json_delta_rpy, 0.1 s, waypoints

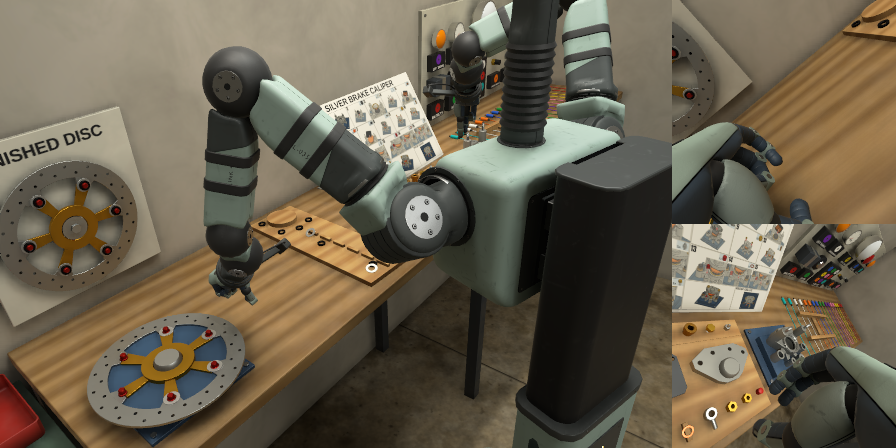R 454 -298 1072, 0 0 -100, 62 -79 0, 23, tips 13 21 104, 20 58 105, 5 57 105, -9 34 55. L 388 366 915, 11 -21 -97, -96 -28 -5, 23, tips 14 -15 90, 14 -65 91, 5 -37 62, -8 -34 56. Base. Camera -409 618 1511, 75 -45 -49, -55 -83 -8

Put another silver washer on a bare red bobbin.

{"right": {"position": {"x": -0.1, "y": -0.3, "z": -0.1}, "rotation": {"roll": 0.6, "pitch": 0.0, "yaw": -0.4}, "grip": 0.30, "thumb": {"thumb_x": -0.7, "thumb_y": -1.7, "thumb_z": -0.1}, "index": {"index_x": 0.0, "index_y": 0.8, "index_z": -0.4}, "middle": {"middle_x": -0.1, "middle_y": 0.5, "middle_z": 0.0}, "ring": {"ring_x": 0.0, "ring_y": 0.1, "ring_z": -1.0}}, "left": {"position": {"x": 43.2, "y": -57.7, "z": -0.2}, "rotation": {"roll": -2.8, "pitch": -3.2, "yaw": -7.4}, "grip": 0.30, "thumb": {"thumb_x": -0.1, "thumb_y": 0.1, "thumb_z": 0.0}, "index": {"index_x": -0.3, "index_y": -0.6, "index_z": 0.0}, "middle": {"middle_x": 0.0, "middle_y": 0.0, "middle_z": -0.3}, "ring": {"ring_x": 0.0, "ring_y": -0.1, "ring_z": -0.4}}, "base": {"forward": -0.1, "left": -0.1, "turn_left": 0.0}}
